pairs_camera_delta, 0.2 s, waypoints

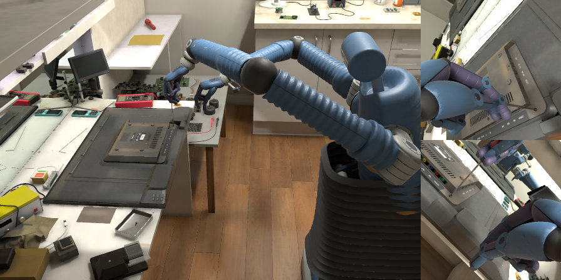R -35 -149 1914, -32 82 48, -95 -25 -20, 1, tips 16 30 144, 15 57 142, 6 35 82, -9 31 70. L -141 -166 1788, 6 93 36, 99 -11 11, 0, tips 17 -53 142, 24 -37 140, 6 -47 143, -9 -36 58. Camera 952, -3 -85 -52

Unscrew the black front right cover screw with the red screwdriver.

R: position x=-1 y=+1 z=+0 grip=+1 thumb thumb_x=-1 thumb_y=-4 thumb_z=+0 index index_x=+0 index_y=+0 index_z=+0 middle middle_x=+0 middle_y=+0 middle_z=+0 ring ring_x=+0 ring_y=+0 ring_z=-1 | L: position x=-3 y=-3 z=+10 rotation rx=-0.7 ry=-22.8 rz=-14.5 thumb thumb_x=+2 thumb_y=-23 thumb_z=-8 index index_x=-6 index_y=+10 index_z=-5 middle middle_x=-2 middle_y=+21 middle_z=-11 ring ring_x=+0 ring_y=+0 ring_z=+1
